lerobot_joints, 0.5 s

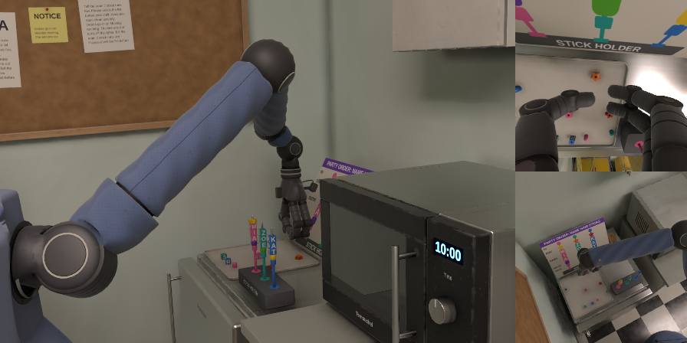R joints -27 137 3 92 -59 40 -87, 689 -682 78, -7 -1 -100, -92 -37 6, 18, tips 0 -21 158, 15 19 160, -15 20 160. Torso joints 481. Base. Camera -1040 -618 597, 98 2 -18, 1 -100 -5
{"j1.pos": -26.7, "j2.pos": 136.8, "j3.pos": 2.5, "j4.pos": 92.2, "j5.pos": -59.2, "j6.pos": 40.3, "j7.pos": -86.9, "grip.pos": 12, "thumb_x.pos": 0.0, "thumb_y.pos": -20.7, "thumb_z.pos": 158.3, "index_x.pos": 15.2, "index_y.pos": 19.3, "index_z.pos": 159.9, "middle_x.pos": -15.2, "middle_y.pos": 19.9, "middle_z.pos": 160.1, "t1.pos": 481.0, "forward.pos": 0.0, "left.pos": 0.0, "turn_left.pos": 0.0}

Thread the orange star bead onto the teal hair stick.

{"j1.pos": -28.7, "j2.pos": 135.9, "j3.pos": 2.2, "j4.pos": 92.9, "j5.pos": -55.8, "j6.pos": 37.4, "j7.pos": -90.5, "grip.pos": 12, "thumb_x.pos": 0.0, "thumb_y.pos": -20.7, "thumb_z.pos": 158.3, "index_x.pos": 15.2, "index_y.pos": 18.8, "index_z.pos": 160.1, "middle_x.pos": -15.2, "middle_y.pos": 20.0, "middle_z.pos": 160.0, "t1.pos": 481.0, "forward.pos": 0.0, "left.pos": 0.0, "turn_left.pos": 0.0}
